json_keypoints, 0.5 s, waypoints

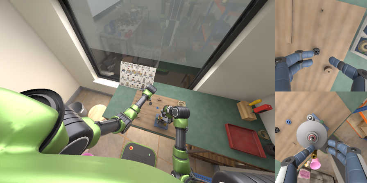R 402 -123 210, -7 -8 -99, -68 -73 10, 34, tips 0 -25 145, 12 25 146, -12 26 146. L 621 53 108, -3 -1 -100, 99 13 -3, 35, tips 0 27 130, 12 -26 131, -12 -26 131. Base. Camera 103 21 947, 54 17 -82, 29 -96 0
{"right": {"points": [410.3, -113.8, 329.7, 420.6, -103.5, 207.5, 383.8, -142.6, 213.1], "thumb": [0.0, -25.5, 145.2], "index": [11.5, 25.4, 146.3], "middle": [-11.5, 25.7, 146.1]}, "left": {"points": [624.7, 54.1, 228.4, 648.8, 56.8, 107.6, 593.8, 49.8, 109.2], "thumb": [0.0, 26.7, 129.8], "index": [11.5, -25.5, 131.1], "middle": [-11.5, -26.1, 131.0]}, "base": [0.0, 0.0, 0.000]}

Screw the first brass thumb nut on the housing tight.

{"right": {"points": [401.8, -76.5, 326.0, 403.0, -69.3, 204.5, 396.8, -109.4, 208.9], "thumb": [0.0, -18.8, 145.2], "index": [11.5, 18.4, 146.3], "middle": [-11.5, 18.6, 146.1]}, "left": {"points": [624.4, 53.9, 228.4, 648.4, 56.7, 107.6, 593.6, 49.7, 109.2], "thumb": [0.0, 26.8, 129.7], "index": [11.5, -25.6, 131.0], "middle": [-11.5, -26.2, 130.9]}, "base": [-0.1, 0.2, 0.000]}
